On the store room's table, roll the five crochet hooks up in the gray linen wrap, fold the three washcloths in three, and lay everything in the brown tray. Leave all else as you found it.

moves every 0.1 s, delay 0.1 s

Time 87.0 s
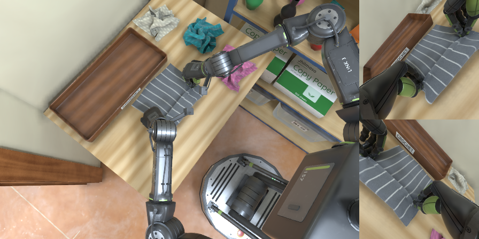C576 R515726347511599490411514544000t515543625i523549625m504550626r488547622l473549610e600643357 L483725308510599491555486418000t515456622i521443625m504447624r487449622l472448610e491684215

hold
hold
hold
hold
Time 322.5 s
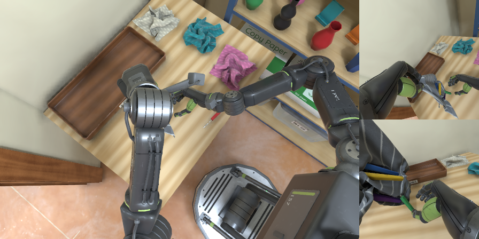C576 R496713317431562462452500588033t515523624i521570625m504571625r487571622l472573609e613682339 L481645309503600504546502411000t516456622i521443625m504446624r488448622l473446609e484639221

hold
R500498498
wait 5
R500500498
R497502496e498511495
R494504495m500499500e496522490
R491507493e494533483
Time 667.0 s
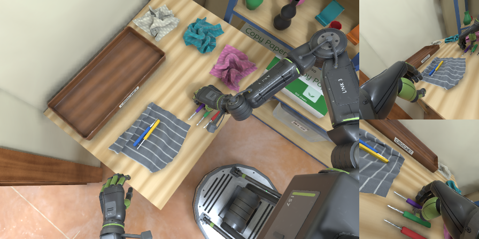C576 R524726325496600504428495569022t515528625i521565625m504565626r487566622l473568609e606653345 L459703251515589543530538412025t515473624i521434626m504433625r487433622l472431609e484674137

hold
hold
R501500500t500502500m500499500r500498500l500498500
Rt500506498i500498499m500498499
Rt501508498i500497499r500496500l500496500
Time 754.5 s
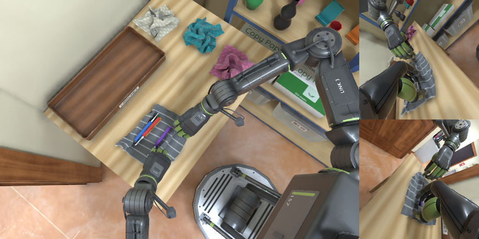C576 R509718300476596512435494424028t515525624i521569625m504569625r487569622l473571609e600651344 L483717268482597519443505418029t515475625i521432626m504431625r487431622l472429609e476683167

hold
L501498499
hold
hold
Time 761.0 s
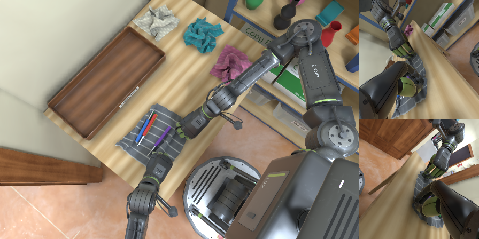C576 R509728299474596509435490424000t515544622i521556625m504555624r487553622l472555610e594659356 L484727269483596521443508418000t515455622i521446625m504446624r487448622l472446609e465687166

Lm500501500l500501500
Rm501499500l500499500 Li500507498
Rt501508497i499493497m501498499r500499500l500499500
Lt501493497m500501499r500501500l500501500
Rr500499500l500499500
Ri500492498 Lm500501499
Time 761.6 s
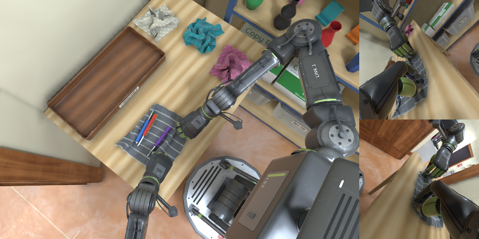C576 R509728299474596509435490424000t515544622i521556625m505553624r487551622l472553610e594659356 L484726269483596521443508418000t515454622i521446625m504446624r487450622l472448609e465687166

Lm500501500
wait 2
R501498500r500499500 L500498499500501499500
R501494500 L500494499
R499490500500499499500l500499500 L499490501i499507497
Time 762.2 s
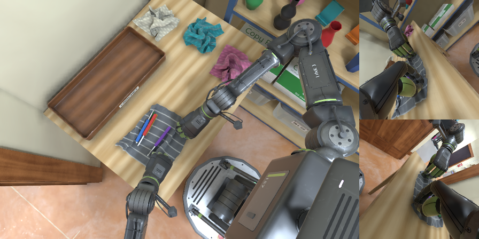C576 R509727299474596509435490424000t516544622i522555625m505552624r487550622l472552610e594659356 L484726269484596521443509419000t515454622i521446625m504447624r487450622l472448609e465687166

R499488500499499499500t500504499i499495498m500500501 L500487501499500499500
R498486501499500498500t500501500i499497499m499501501 L499486501t500503503i500504500m500503501r500503500l500503500
R498485502499500498500i499496499 L498485502499500498500
R496484502498500498500 L497484503498501497500t500501502i500505500m500503501
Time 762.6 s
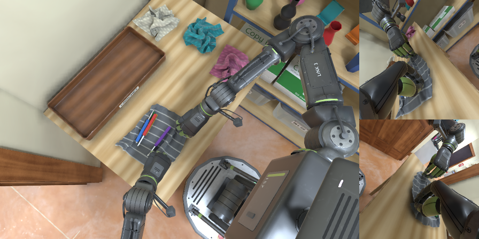C576 R508722300477597508436491424000t515543623i521556626m504553625r487550622l472551610e593655357 L483720269486597520443509419000t515457624i522447626m504448625r487452622l472450610e464685168

R495484503497500497500m500499500 L496484503497501496500t500498500i499503499m501500500r501497500l500498500
R494484504497500495500r500499500e493487500 L494484504497500496500t501494498i499505498m500501499l500497500e496496506
R496488503l500499500e495490500 L496489503498500497500t500497499i499504499r500497500l500497500e496495508
R499495501499500499500t501503499e499496500 L499495501t501496499i500502499
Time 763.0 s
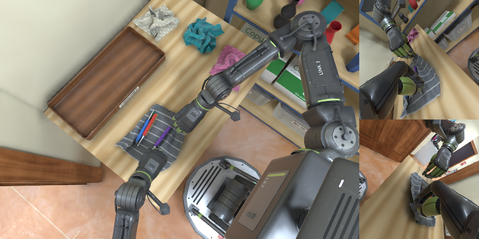C576 R506716302481598504435491424000t515543623i521555626m504552625r487549622l472551610e592651357 L481715271491598517443509419000t514458625i521449626m504449625r488449622l472448609e462683171

Ri500495498 Lm500501500
hold
hold
Lt501496499i500500499
Lt501497499
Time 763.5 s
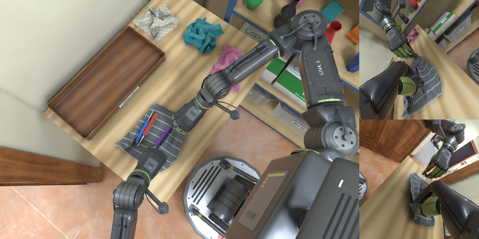C576 R506716302482598504435491425000t515543623i521555625m504552625r487549622l472551610e591650357 L481714271492598516442509419000t514459625i521450625m504450625r487449622l472447609e461682171

hold
hold
hold
Li500499500
hold
hold
Lt500496498
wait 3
Lt501495499i501500500m500501500
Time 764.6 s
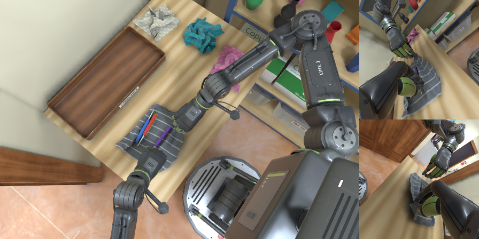C576 R506716302482598504435491425000t515543623i521555625m504552625r487549622l472551610e591650357 L481715271492598516442509419000t514459624i521450625m504450625r487449622l472447609e461682171

hold
hold
Lt500497499i500499500
Lt500498499i500498500
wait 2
Lt500496499i500499500
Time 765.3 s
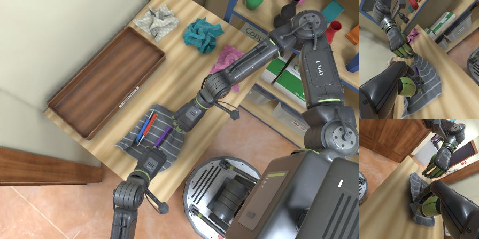C576 R506716302482598504435491425000t515543623i521555625m504552625r487549622l472551610e591650357 L481714271492598516442509419000t514460624i522450625m504450625r487449622l472447609e461682171

hold
hold
hold
Lt501497499
hold
hold
hold
Lt500496499
hold
hold
hold
Lt501497499
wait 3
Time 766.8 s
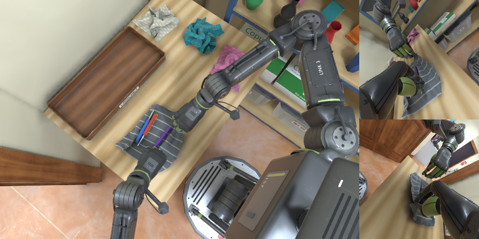C576 R506716302482598504435491425000t515543623i521555625m504552625r487549622l472551610e591650357 L481715271492598516442509419000t514460624i522451625m504450625r487449622l472447609e461682171

Lt500496499
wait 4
Lt501497499
hold
hold
hold
Lt500496499
hold
hold
hold
Lt501497499
hold
hold
hold
Lt500496499
hold
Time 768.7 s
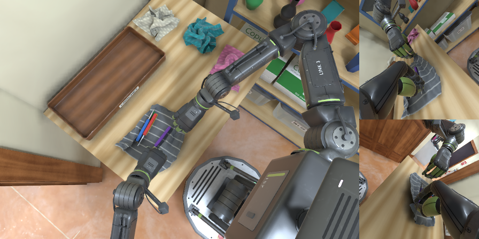C576 R506716302482598504435491425000t515543623i521555625m504552625r487549622l472551610e591650357 L481715271492598516442509419000t514460624i522451625m504450625r487449622l472447609e461682171

hold
hold
hold
Lt501497499
hold
hold
hold
Lt500496499
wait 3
Lt501497499
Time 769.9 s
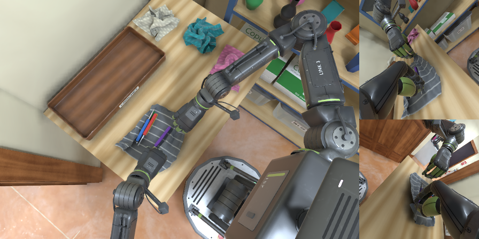C576 R506716302482598504435491425000t515543623i521555625m504552625r487549622l472551610e591650357 L481715271492598516442509419000t514460624i522451625m504450625r487449622l472447609e461682171

hold
hold
hold
Lt500496499
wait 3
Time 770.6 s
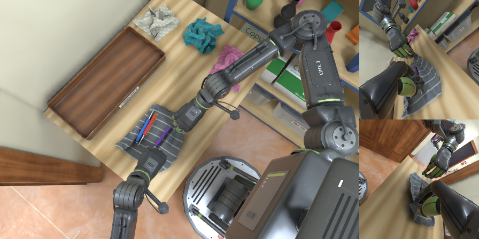C576 R506716302482598504435491425000t515543623i521555625m504552625r487549622l472551610e591650357 L481715271492598516442509419000t514460624i522451625m504450625r487449622l472447609e461682171

hold
Lt501497499
hold
hold
hold
Lt500496499
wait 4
Lt501497499
hold
hold
R501500499
L501499499499500500500t500498499i500497500m500499500r500499500l500499500
R502501499 L502499499499500499500t500502500i501494501m500496500r500496500l500496500
R502502499 L502499499499501499500t500504500i501492501m500494500r500495500l500494500
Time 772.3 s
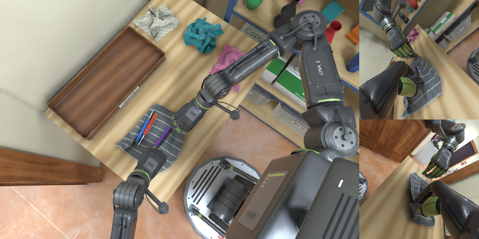C576 R506716302482598504435491425000t515543623i521555625m504552625r487549622l472551610e592650357 L481714271492598516442508419000t514460624i521450625m504450625r487449622l472447609e461682172

R502503499 L502499499498501499500t501508500i501488501m500491500r500492500l500493500
R502503499 L502499499t501504500i500490501m500495500r500495500
R502503500500500499500 L503500499498500499500t501507500i500489500m500493500r500493500l500493500
R502503499 L503500499498501499500t500504500i499495499
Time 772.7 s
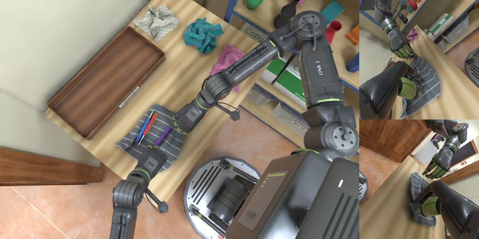C576 R507717301482598504435491425000t515543623i521555625m504552625r487549622l472551610e592651357 L482715271493599514442507419009t514466624i522442627m504442625r487441622l472440609e461682173

R502503499 L502501499498501498500t500506500i499495499m500493500r500494500l500493500
R502503499 L502501499498501498500r500496500
R502503500499500500500 L504502498497500498500t500505500i500495499m500494500r500494500l500494500
R502503499 L504503498497500498500t501504500i500495500m500495500r500495500l500495500
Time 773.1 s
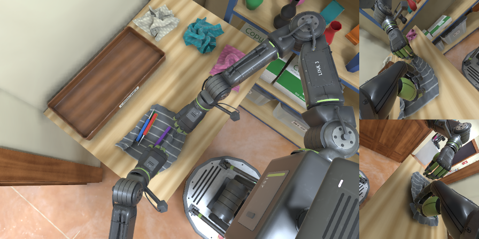C576 R508719301483598503435491424000t515543623i521555625m504552625r487549622l472551610e592652357 L483715270496599510441506420022t514472624i521435626m504435625r487435622l472432609e461682174

R502503499 L504507498497501498500t501504500m500496500r500495500l500496500
R502503499 L505511498497501497500
R502503499500500499500 L505513498497500497500t500502500i500499500
R502503499 L503514498498500498500
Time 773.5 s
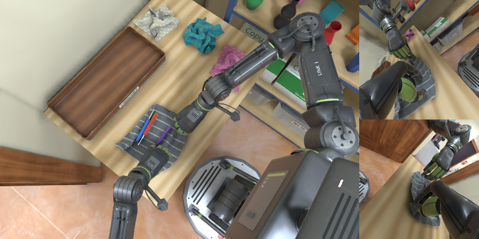C576 R508721301483598503435491425000t515543623i521555625m504552625r487549622l472551610e592653357 L485719269499600506440504420031t515476624i521430626m504430625r487429622l472428609e461683175

R502502499 L502514498499500499500
R502502499 L502512498500500499500
R502501499 L502510499500500499500
R502501499 L501508499
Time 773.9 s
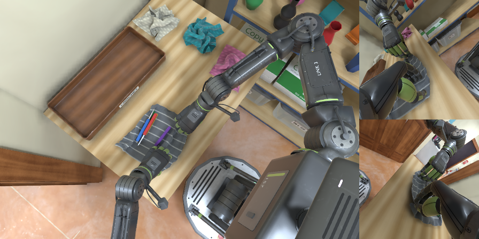C576 R509722301484599503435491425000t515543623i521555625m504552625r487549622l472551610e592653357 L486725269502600504441504420032t515477624i521430626m504430625r487429622l472428609e462686175

L501504499
hold
R500499500
hold
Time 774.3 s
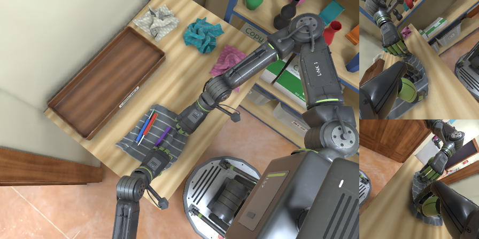C576 R509723301484599503435491425000t515543623i521555625m504552625r487549622l472550610e592654357 L486727269502600504441504420032t515477624i521430626m504430625r487429622l472428609e463687175

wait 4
Lt500498501i500502500m500502500r500502500l500502500
Lt500496500i500503500m500501500r500507500l500506500
Lt501490498i500506499m500503499
Lt501489498i500506499m500503500r500506500l500506500
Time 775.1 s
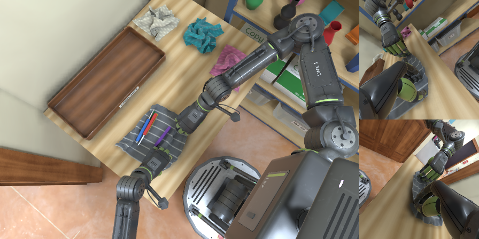C576 R509723301484599503435491425000t515543623i521555625m504552625r487549622l472551610e592654357 L486726269502600504441504420029t515475625i521432626m504431625r487433622l472431609e463687175

L501501500501500499500t500497500i500504500m500504500r500502500l501502500
Lt499500502i500503501m500504501r500503500l501503500
Lt499501501m500504500
Li500501500m500501500r500504500l500504500
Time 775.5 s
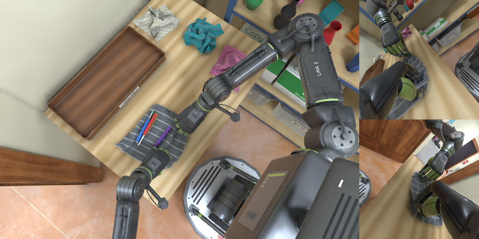C576 R509723301484599503435491425000t515543623i521555625m504552625r487549622l472550610e592653357 L486727269503600504441505420016t515468624i521438626m504436625r487438622l473436609e463687175

L500501499501500499500t500492498i500506498m500503499r500505500l500505500
Lt501487496i500508497m500504498
Lm500504499
L501500499r500502500l500501500
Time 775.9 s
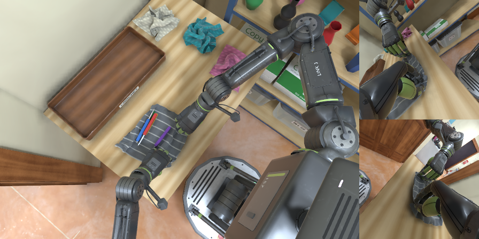C576 R509723301484599503435491425000t515543623i521555625m504552625r487549622l472551610e592654357 L486727269504600505441506420000t516457621i521445623m504440624r487443622l473441609e463687174

L501499499501500499500i500502500m500501500l500501500
Lm500501500
Lt500498500m500501500l500501500
Lt500497499i499503499m500502500r500501500l500502500
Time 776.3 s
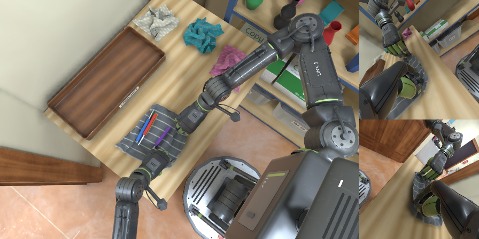C576 R509723301484599503435491425000t515543623i521555625m504552625r487549622l472550610e592653357 L486727269505600506441508420000t516456621i521445624m504442624r487444622l473442609e463687174

hold
Lt501496499i500504499m500502500r500502500
hold
Ll500501500
Lt501496499i499504499m500501500r500501500l500502500
Li499505499r500501500
Lm500501500
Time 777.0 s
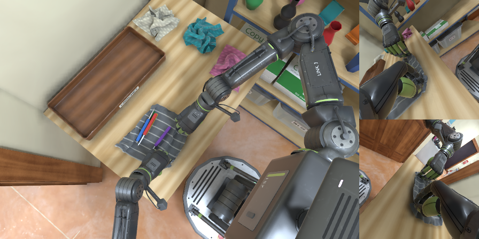C576 R509723301484599503435491425000t515543623i521555625m504552625r487549622l472550610e592653357 L486727269505600506441508420000t515455621i521446624m504444624r487447622l473445609e463687174

Lt501495499m500501500r500501500
Li500505498m500502499r500501500l500501500
Lr500502500
Lt501494498i500506498m500502500l500502500
hold
hold
Li499507498r500501500
Lt501494498
Lm500501500
Lt502493497m500502499l500501500
Lr500501500
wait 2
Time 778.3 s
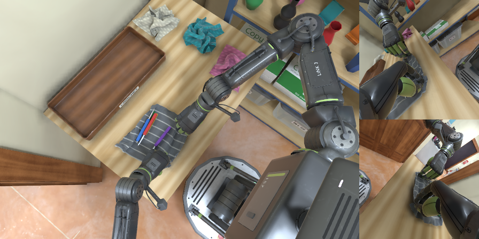C576 R509723301484599503435491425000t515543623i521554625m504552625r487549622l472550610e592653357 L486727269505600506441508420000t515455622i521446625m504447624r487450622l472449609e463687174

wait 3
R500499499 L500498500
R500498498 L500496500
R499497497 L500494501i500507497
R499496497 L501493502
R499496497 L501491502
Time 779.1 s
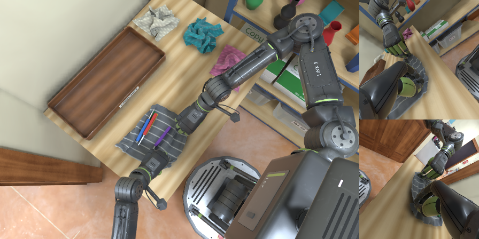C576 R509722301484599503435491425000t515543623i521554625m504552625r487549622l472550610e591653357 L486726269505600506441508420000t515455622i521446625m504447624r487450622l472449609e463687174

R499495498 L500491502
R499495499499500499500 L499491502
R499494499498500498500 L499490502t500503503i500503501m500502502r500503500l500503500
R498494500498500498500 L498490502500499500500r500499500l500499500
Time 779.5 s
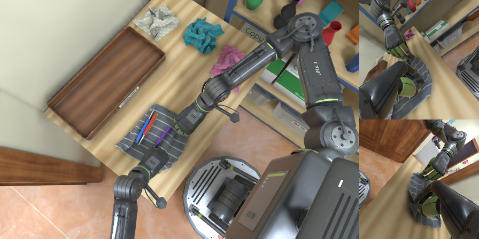C576 R508721300484599502435491425000t515543623i521554625m504552625r487549622l472550610e591653357 L486723270505600506441508420000t515455622i521447625m504447624r487450622l472449609e462686175

R498495500499500498500 L499491501t500501502m500502501
R499496500499500498500 L499492501t501496499i499506498
R499496500499500498500 L499493501501499500500t500497499i499504499
L499495501m500501500
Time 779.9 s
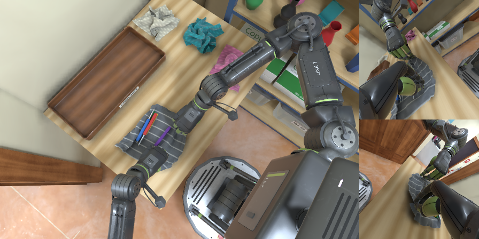C576 R507719300487599500435491425000t515543623i521554625m504552625r487549622l472550610e590652357 L485719271505600506441508419000t515458625i522448626m504449625r487450622l472448609e461685176

R500498500 Lt501497499
Lt501497499
R501499499 Lm500501499
hold
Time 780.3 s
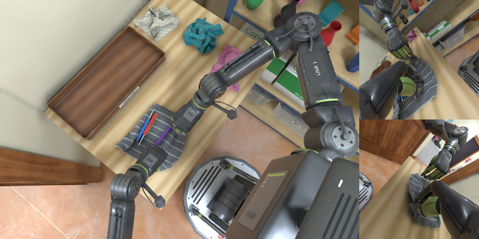C576 R507719300488599499434492425000t515543623i521554625m504552625r487549622l472550610e589652356 L484718272505600507442508419000t515458624i521448626m504450626r487450622l472448609e461684176

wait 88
Li500503499
hold
hold
hold
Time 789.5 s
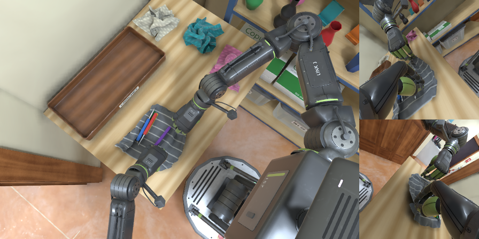C576 R507719300488599499434492425000t514543623i521554625m504552625r487549622l472550610e589652356 L484718272505600507442508419000t515458624i522448626m504450625r487450622l472448609e461684176

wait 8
Lt501496499i499504499
hold
Lt501497499
Lt500498499i500502499
hold
hold
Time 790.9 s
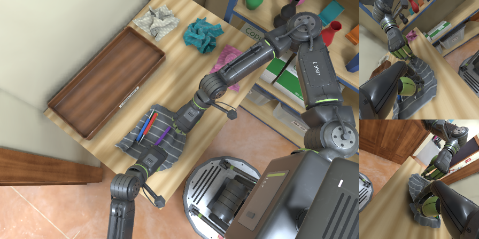C576 R507719300488599499434492425000t514543623i521554625m504552625r487549622l472550610e589652356 L484718272505600507442508419000t514458624i521449626m504450625r487450622l472448609e461684176

Lt501496499
Lt501496499
hold
hold
Lt501497499
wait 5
Li501499500
R501500499500501500500 Lt500499499i501497500m500498500r500498500l500498500
R501501499500502499500 L501499499t500503499i501490501m500495500r500494500l500494500
R501502498 Lt500505500i501491501m500494501
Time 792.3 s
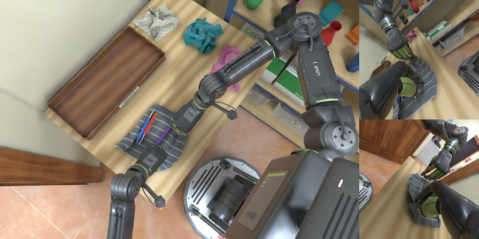C576 R507719300489599499434492426000t514543623i521554625m504552625r487549622l472550610e589652356 L484718272505600507442508419000t514460624i522450625m504449625r487449622l472447609e461684176

R501502498501502500500 L501499498499500501500t501508500i500488501m500492500r500492500l500493500
R501502498501502500500 Li499494499m500494500l500494500
R501502498500502499500 Lt501506500i499495499m500493500r500493500l500493500
R501503498500503499500 L501499499499501500500t500505500i499496499m500494500r500494500l500494500
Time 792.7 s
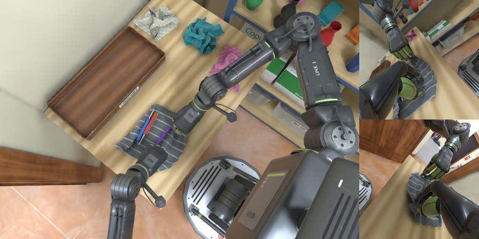C576 R507720300489599500432493427000t514543623i521554625m504552625r487549622l472550610e589652356 L484718271504600506442507419012t515467624i522439626m504441625r487441622l472439609e461684176

R501503498501503500500 L502500498t500505500i500495500m500494500r500494500l500494500
R501502498501503500500 Lt500505500i500495500m500494500r500494500l500494500
R502502497500503499500 L502500498500500501500t500504500i500496500m500495500r500495500l500495500
R502503497500502499500 L502500498499501501500t500505500i500495500m500495500r500495500l500495500
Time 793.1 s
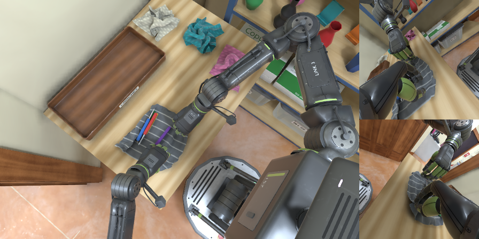C576 R507722299490600501429494430000t514543623i521554625m504552625r487549622l472550610e588652356 L485718271504600505441506419023t515472624i521434625m504434625r487434622l472432609e461684177

R501503498500502499500 L502502498499501501500t500505500i500496500m500496500r500496500l500496500
R501503498501503500500 L503503498499501501500i500496500m500497500r500497500l500496500
R501503498501503500500 L504507497500502500500i500498500l500498500
R501502498500502499500 L504511497500502500500
